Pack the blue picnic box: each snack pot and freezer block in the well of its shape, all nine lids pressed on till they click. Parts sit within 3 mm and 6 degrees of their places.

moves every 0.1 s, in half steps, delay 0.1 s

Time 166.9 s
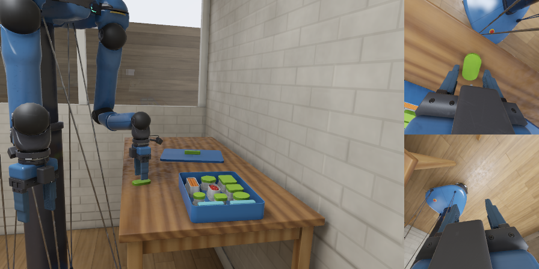C510 R403586418500600500463500407062e363551483 L441603544501600500447501585057e385547601

hold
L500500500
hold
L500502500
L500514500501502503500
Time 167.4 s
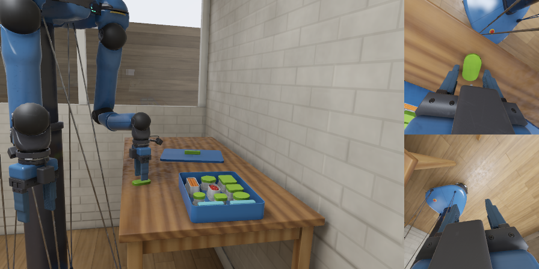C510 R403586418500600500463500407062e363551483 L441604544501600500447501585057e385547601

L502526501
L502526501
L500520500
hold
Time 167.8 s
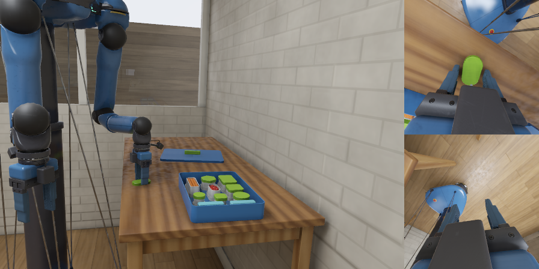C510 R403586418500600500463500407062e363551483 L442609544500600500447500585057e385547600

hold
L499500502500502500460
L499500502500502500460
L500500500500500500460
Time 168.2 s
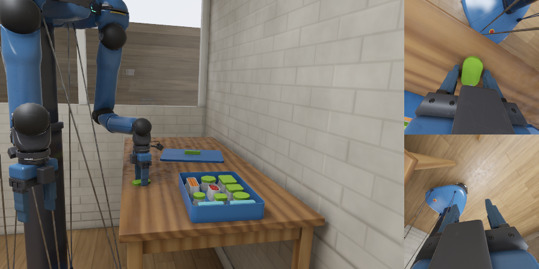C510 R403586418500600500463500407062e363551483 L441609544500600500448500585057e385547601

hold
hold
L498498499500500500460
L500498500500500500490
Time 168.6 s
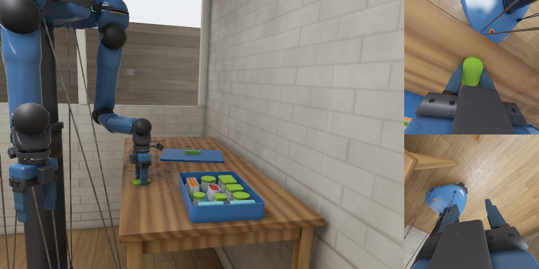C510 R403586418500600500463500407062e363551483 L441609544500600500448500585042e385547601

L500500500500500500490
L500500500500500500490
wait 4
L503474499500498500500
L508448497500496500500
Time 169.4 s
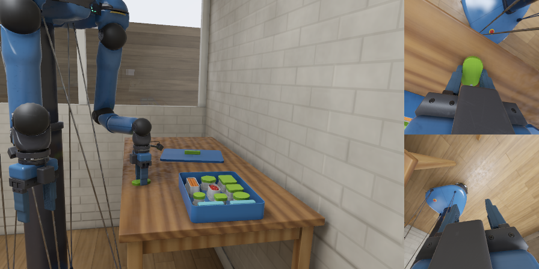C510 R403586418500600500463500407062e363551483 L441609544500600500448499585042e385547600

L525432487500488500500
L545430478500478500500
L563444471502470501500
L571466468502466501500
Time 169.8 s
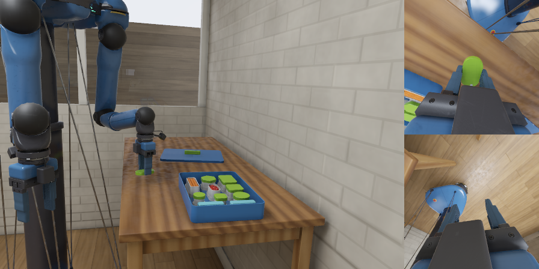C510 R403586418500600500463500407062e363551483 L449594541500600500438500578042e392550592

L576484466500466500500
L576494466500464500500
L576498466501464498500
L575498465501464498500
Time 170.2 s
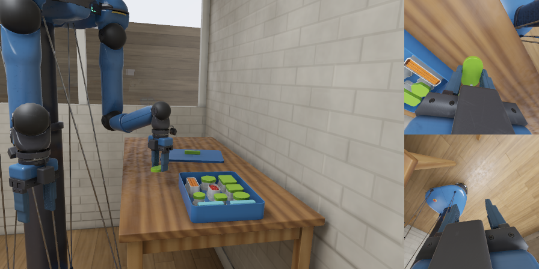C510 R403586418500600500463500407062e363551483 L465591534499600500419499558042e406551580

L575498465498464499500
L575500465498464499500
L576500466501464498500
L576498468501464498500
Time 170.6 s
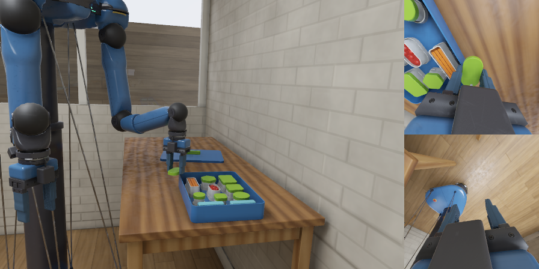C510 R403586418500600500463500407062e363551483 L482591526499600500406499534042e421548570

L576498468499464497500
L575498465498464499500
L575500465500464500500
L571500468501466498500
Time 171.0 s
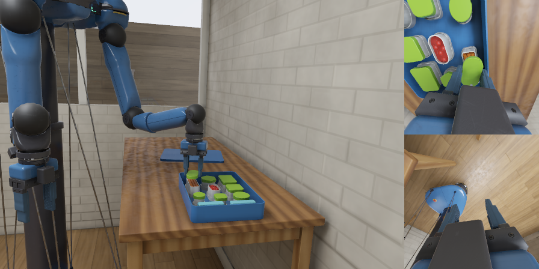C510 R403586418500600500463500407062e363551483 L499591519499600500400499507042e435542562

L565502472501470498500
L555504474498474499500
L541504481498480499500
L526506490501486498500
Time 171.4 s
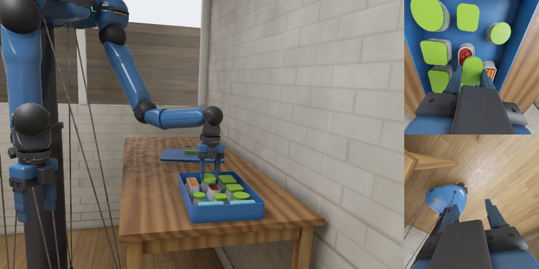C510 R403586418500600500463500407062e363551483 L513592513499600500401499485042e446534555

L513508495
L503506497
L500504500
hold
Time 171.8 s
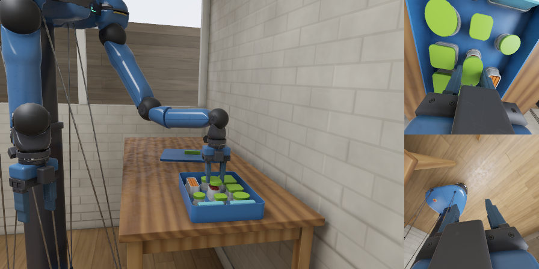C510 R403586418500600500463500407062e363551483 L515594512500600501402500480042e448533554

hold
L500500500
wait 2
L498514499498500499500
L496530498
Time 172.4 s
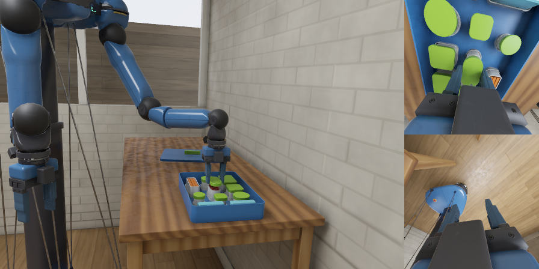C510 R403586418500600500463500407062e363551483 L515594512500600500402500480042e448533554

L496532500
L500524500
L500522500
L500520500
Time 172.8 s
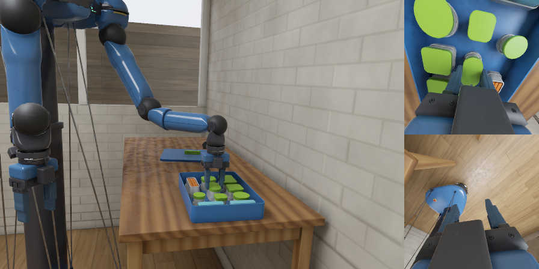C510 R403586418500600500463500407062e363551483 L515600511500600500402500480042e448533554

L497522501
hold
hold
L499510502
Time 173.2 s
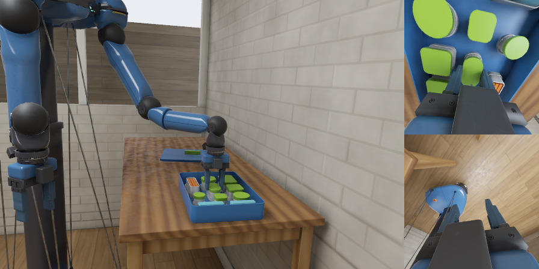C510 R402586418500600500463500407062e363551483 L515600511501600500402501480042e448533554

L499502502499502502510
L500500500499502502507
L498500499500500500500
hold
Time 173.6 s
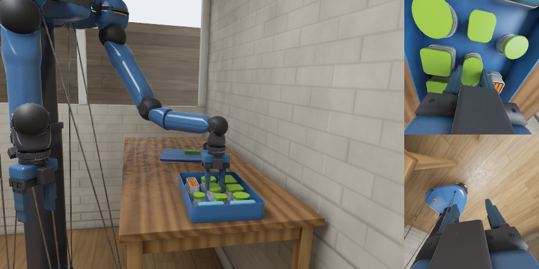C510 R403586418500600500463500407062e363551483 L515601511499600499402499481051e448533554

L498496504
L497478512500506500500
L493462525500514500500
L487464544500524500500
